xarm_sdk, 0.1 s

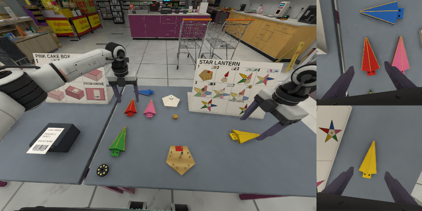R 426 -399 93, 0 0 -100, -99 -16 0, 92. L 588 192 85, 0 0 -100, 9 -100 0, 90. Base. Camera 151 3 496, 70 3 -72, 4 -100 0
right.set_servo_cartesian([426.5, -399.4, 93.2, 179.8, 0.3, -81.0])
right.set_gripper_position(612)
left.set_servo_cartesian([588.2, 192.4, 84.7, -179.8, 0.0, 5.3])
left.set_gripper_position(599)
base.move(0.0, 0.0, 0.0)

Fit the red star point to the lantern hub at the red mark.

right.set_servo_cartesian([429.8, -408.2, 86.2, 179.7, -0.2, -83.5])
left.set_servo_cartesian([588.0, 192.6, 84.9, -179.8, 0.0, 5.4])
base.move(0.1, 0.0, 0.0)
